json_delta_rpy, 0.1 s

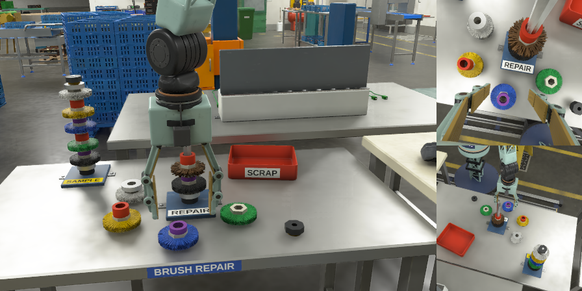R 639 460 74, 7 1 -100, 2 -100 -1, 112. Camera -149 468 505, 93 -10 -35, -12 -99 -2

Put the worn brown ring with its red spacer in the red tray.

{"arm": {"position": {"x": 8.8, "y": -5.1, "z": 14.7}, "rotation": {"roll": -0.1, "pitch": -1.3, "yaw": 3.7}}}
